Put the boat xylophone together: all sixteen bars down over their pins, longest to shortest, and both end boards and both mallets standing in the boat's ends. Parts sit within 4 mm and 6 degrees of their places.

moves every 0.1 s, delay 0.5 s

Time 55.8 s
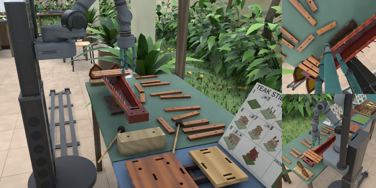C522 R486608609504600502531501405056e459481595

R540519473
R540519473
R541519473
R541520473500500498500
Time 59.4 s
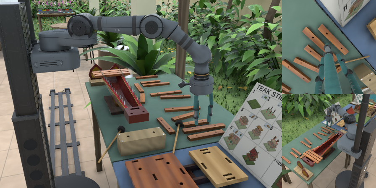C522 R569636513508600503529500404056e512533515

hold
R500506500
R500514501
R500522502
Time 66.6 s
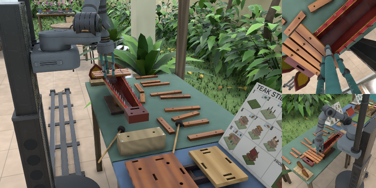C522 R450617619507600503532500405041e444490591

R500495500
R500491501499500500460
R502485507499500501460
R505481515499500502460
R507484523499500503462
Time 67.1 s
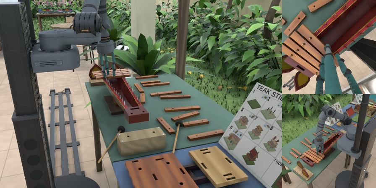C522 R450617619507600503532500405049e444490591

R508491526498500504500
R506496521
R504498513500500502500
R502499506500500501500
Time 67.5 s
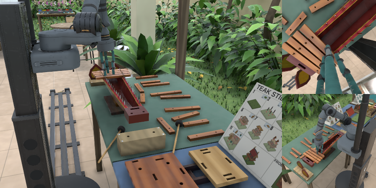C522 R450612621506600502533500405034e446487590

hold
hold
hold
R500505499
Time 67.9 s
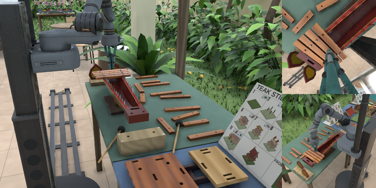C522 R453608631501600500533499405002e449488595

R501511499
R501513500501500500500
R500512501
R500507500
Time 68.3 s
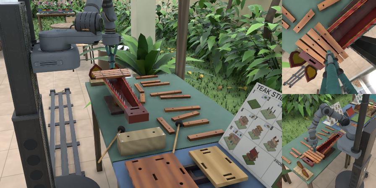C522 R453608631500600499533499405002e449488595

hold
R500500500
hold
hold
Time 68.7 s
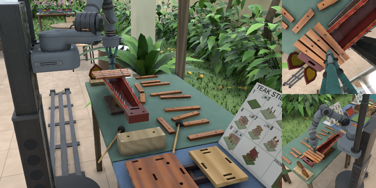C522 R453612631501600500533500405002e450491597

R499502500500501501500
R499505500
R500506500500500500500
R500506501
R500506501
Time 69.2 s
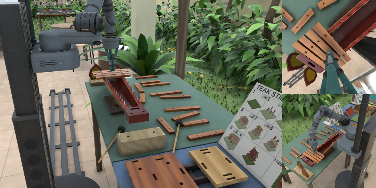C522 R453614631501600500533500405002e450491597

R500505500
R500505500
R499505500
R499502500
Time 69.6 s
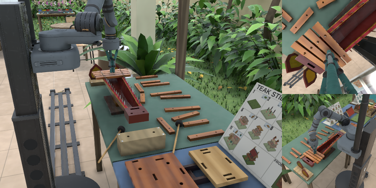C522 R453616631500600500532500405002e450493599

R500500500
hold
hold
hold
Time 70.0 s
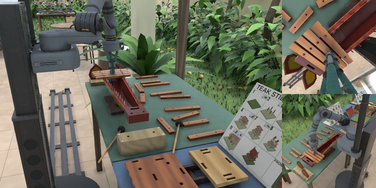C522 R453618631500600500532500405002e450494600

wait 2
R505497500500500500540
R512492499500500500540
R524484498500501500540
R535478497500501500540
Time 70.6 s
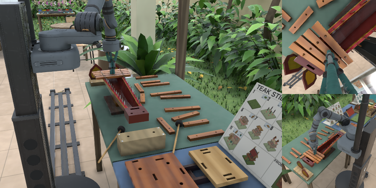C522 R453618631500600500532500405002e450494599

R543476495500500499540
R548478495500500499533
R552485495
R554494495500501499500
R553505496500501498500
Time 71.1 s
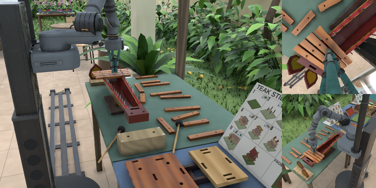C522 R463612631500600500531500405023e456491595

R552515496
R549523496500500498500
R547528496
R546531496
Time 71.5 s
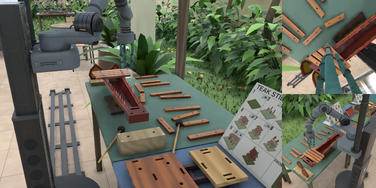C522 R482605629500600501531501405054e467490590

R546532496501501498500
R546531496
R545531496501500498500
R542529497
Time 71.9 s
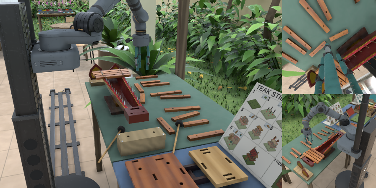C522 R506614628502600500531500405056e480500591

R537526498501500498500
R527519499
R517512500500500498500
R508505501
